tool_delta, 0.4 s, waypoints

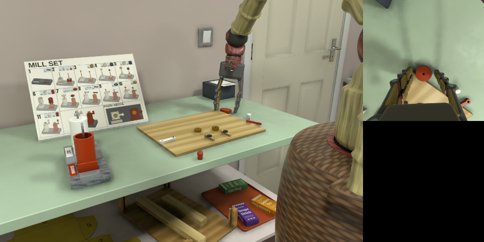R 178 365 1207, -12 99 -8, 95 9 -31, 64. Camera 1253, -1 33 94, 100 2 0

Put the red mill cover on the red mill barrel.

R501500500500501500480
